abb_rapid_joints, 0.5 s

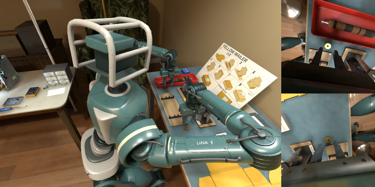R joints 115 35 -106 123 -73 78 6, 342 -100 61, 0 -1 -100, -98 20 0, 35. L joints 105 54 -97 116 -81 91 -41, 406 218 63, 0 1 -100, 98 -20 0, 35. Torso joints 242. Base. Camera -46 -460 679, 26 71 -66, 93 -37 -3
T_ROB_R: MoveAbsJ [115.3,34.8,-106.0,123.4,-73.1,78.5,5.6], vmax, fine, tool0;
T_ROB_R: g_MoveTo 35.1;
T_ROB_L: MoveAbsJ [104.6,54.3,-97.2,115.5,-80.7,90.8,-40.9], vmax, fine, tool0;
T_ROB_L: g_MoveTo 35.4;
Set_torso [242.0];
Set_base [0.0,0.0,0.0];

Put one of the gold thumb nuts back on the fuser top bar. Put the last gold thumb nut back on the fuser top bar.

T_ROB_R: MoveAbsJ [110.1,34.1,-109.9,124.5,-80.6,74.4,7.9], vmax, fine, tool0;
T_ROB_L: MoveAbsJ [99.8,55.1,-99.2,116.5,-85.4,86.5,-40.9], vmax, fine, tool0;
